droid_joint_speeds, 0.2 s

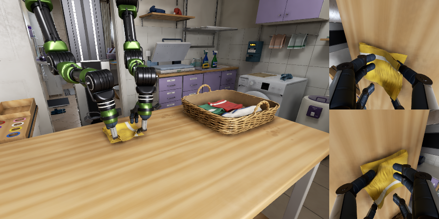R joints -16 21 70 3 -79 -157, 526 -46 916, -49 16 -86, -87 3 50, 39, tips 0 -29 146, 12 27 147, -12 28 147. L joints -15 21 69 4 -79 -163, 532 61 916, -49 -12 -86, 87 -3 -49, 39, tips 0 29 145, 12 -27 147, -12 -27 146. Torso joints 773. Base. Camera 1187 -195 1263, -79 49 -36, 53 85 0

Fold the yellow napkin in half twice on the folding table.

[0.00, -0.03, 0.07, -0.01, 0.01, 0.00, 0.68, 0.000, 0.000, 0.000, 0.000, 0.000, 0.000, 0.000, -0.005, 0.001, 0.00, -0.02, 0.05, -0.01, 0.00, 0.00, 0.68, 0.000, 0.000, 0.000, 0.000, 0.005, 0.001, 0.000, 0.006, 0.000, 0.000, 0.000, 0.000, 0.00]
